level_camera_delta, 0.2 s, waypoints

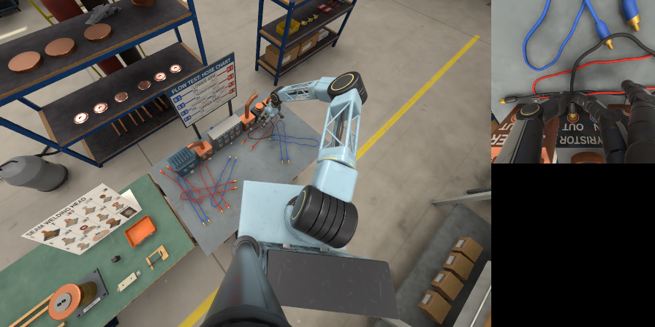R 190 1071 831, -8 99 10, -79 0 -61, 0, tips 0 -14 176, 30 94 176, 0 8 179, -30 94 177. Base. Head 5 68. Camera 1132, 0 92 38, 100 0 0

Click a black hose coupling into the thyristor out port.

R497499501501493500501t500523488i500501500m500467481r500500500 B500500500 E499500
